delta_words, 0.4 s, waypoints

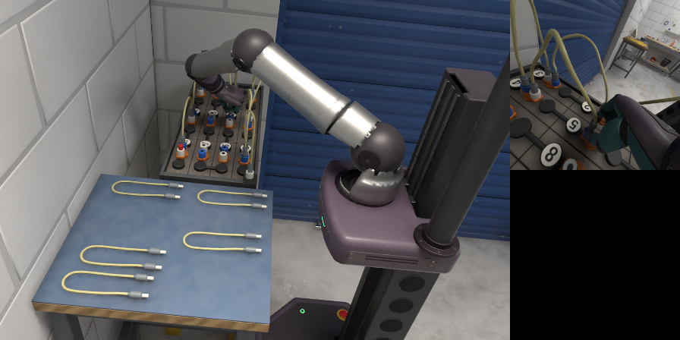R -18 736 1279, -3 95 30, 99 -1 13, 2, tips 18 35 124, 16 59 125, 7 45 62, -10 43 56, -22 42 51. Base. Camera 792, 5 61 79, 100 -9 0

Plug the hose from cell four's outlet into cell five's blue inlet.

R up 18 away 2 tipleft 1 open 3t500498500i500503500m500500500r500499500l500500500
